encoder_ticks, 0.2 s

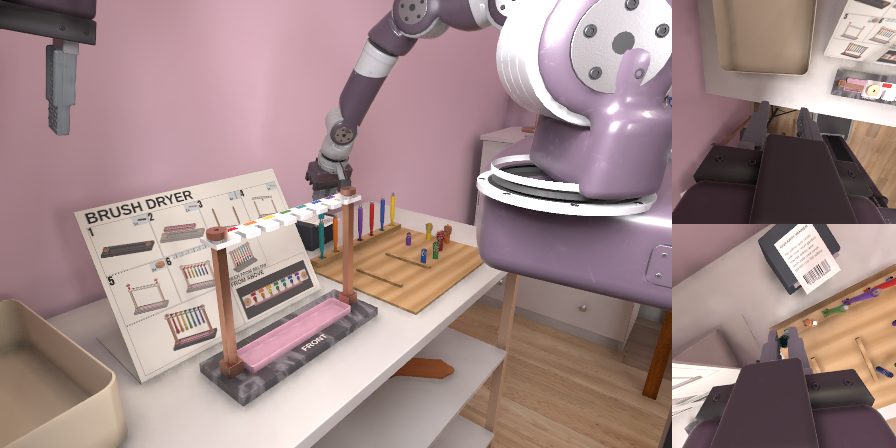R joints 0 60 18 69 -49 13 70, 625 -231 165, 40 -17 -90, -41 -91 0, 15. L joints 29 16 13 91 1 44 -40, 468 411 447, 24 12 -96, -16 -97 -16, 42. Torso joints 876. Base. Camera 18 573 486, 54 -77 -35, -82 -57 -1
2054,2730,2255,2837,1491,2196,2843,15,2377,2231,2200,3088,2058,2544,1598,42,876,0,0,2048

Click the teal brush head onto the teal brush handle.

2055,2738,2268,2820,1473,2189,2859,0,2376,2231,2200,3088,2058,2544,1598,42,876,0,0,2048
